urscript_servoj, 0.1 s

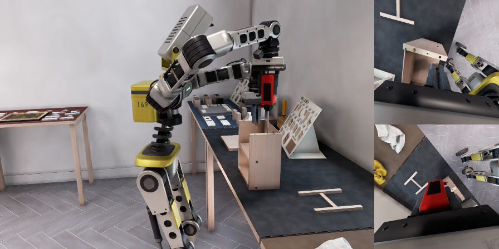R joints 137 38 -114 87 -56 99 147, 442 -209 1240, 1 0 -100, -97 23 -1, 42. L joints 101 0 -86 80 100 -96 8, 405 -78 1099, 0 1 -100, -96 -28 0, 6. Torso joints 463. Base. Camera 380 -1414 1432, -19 95 -25, 98 18 -3
servoj([2.3832, 0.6646, -1.9855, 1.5116, -0.9753, 1.7333, 2.5666]) # right
rq_move(158) # right
servoj([1.7642, -0.0068, -1.5027, 1.3941, 1.7528, -1.6790, 0.1340]) # left
rq_move(241) # left
set_torso([0.463])
set_base([0.000, 0.000, 0.0000])

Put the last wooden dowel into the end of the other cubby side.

servoj([2.3839, 0.6642, -1.9847, 1.5109, -0.9744, 1.7344, 2.5671]) # right
rq_move(181) # right
servoj([1.7490, -0.0493, -1.5101, 1.3565, 1.7344, -1.6629, 0.1356]) # left
rq_move(255) # left
